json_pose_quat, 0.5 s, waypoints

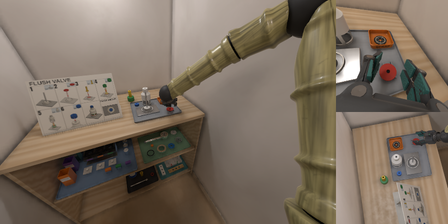R 840 -78 75, 77 -14 -63, -18 -98 0, 59. Base. Camera 139 -7 451, 84 -7 -54, -8 -100 0
{"arm": {"position": [0.840, -0.078, 0.075], "rotation": [0.038, 0.898, -0.082, 0.430], "gripper": 0.059}, "base": [0.000, 0.000, 0.000]}

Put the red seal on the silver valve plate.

{"arm": {"position": [0.850, -0.079, 0.041], "rotation": [0.038, 0.898, -0.083, 0.430], "gripper": 0.071}, "base": [0.000, 0.000, 0.001]}
